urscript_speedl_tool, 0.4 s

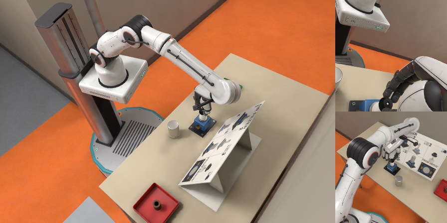R 79 967 729, -1 100 1, -32 -1 95, 19, tips 19 47 176, 34 86 177, 9 89 178, -15 61 79, -31 59 72. Base. Camera 1103, -7 80 60, 100 9 0

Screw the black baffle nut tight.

speedl(in_tool([0.000, 0.000, -0.001, 0.01, -0.02, -0.68]), a=5)
rq_move(210)
set_thumb([-0.005, -0.018, 0.002])
set_index([0.002, 0.009, 0.000])
set_middle([0.000, 0.015, 0.003])
set_ring([0.000, 0.000, 0.000])
set_little([0.000, 0.000, 0.000])
set_base([0.000, 0.000, 0.000])
